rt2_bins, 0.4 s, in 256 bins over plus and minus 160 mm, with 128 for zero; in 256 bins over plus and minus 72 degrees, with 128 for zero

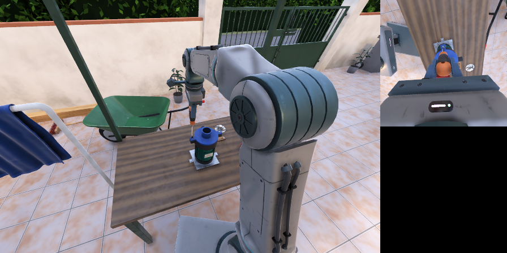R 501 210 384, 3 4 -100, 95 31 4, 31. Base. Head 7 42. Camera 6 160 751, 73 9 -67, 12 -99 0

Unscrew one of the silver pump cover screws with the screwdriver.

0 125 126 128 127 128 219 204 128 128 128 128 128
